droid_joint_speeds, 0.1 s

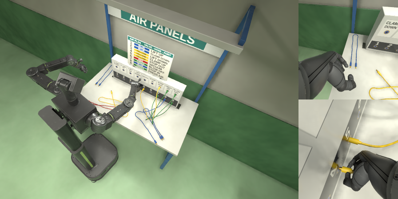R joints 68 2 -74 36 62 -57 134, 701 6 865, 37 73 -58, 13 -66 -74, 3, tips 12 28 90, 15 48 91, 6 38 53, -8 37 46, -18 35 42. L joints 105 103 -96 128 86 -71 87, 392 368 1057, 10 -61 -78, -64 -64 42, 13, tips 14 -21 90, 14 -57 91, 5 -37 62, -8 -33 55, -18 -32 50. Torso joints 739. Base. Camera -159 -703 2212, 50 30 -81, 63 -77 10

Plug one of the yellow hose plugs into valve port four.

[0.03, -0.10, 0.04, -0.22, 0.05, 0.03, -0.14, 1.00, -0.014, 0.005, 0.001, 0.000, 0.000, 0.000, 0.000, 0.000, 0.000, 0.000, 0.000, 0.000, 0.000, 0.000, 0.000, 0.00, 0.00, 0.00, 0.00, 0.00, 0.00, 0.00, 0.84, 0.000, 0.000, 0.000, 0.000, 0.000, 0.000, 0.000, 0.000, 0.000, 0.000, 0.000, 0.000, 0.000, 0.000, 0.000, 0.000, 0.000, 0.000, 0.00]
